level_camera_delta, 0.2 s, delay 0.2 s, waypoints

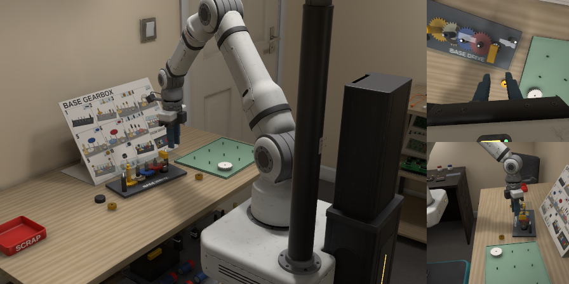R -136 622 1538, 1 100 0, 42 0 91, 28. Base. Camera 1511, 0 37 93, 100 0 0

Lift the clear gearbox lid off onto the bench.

R460510509500543500500 B500500500
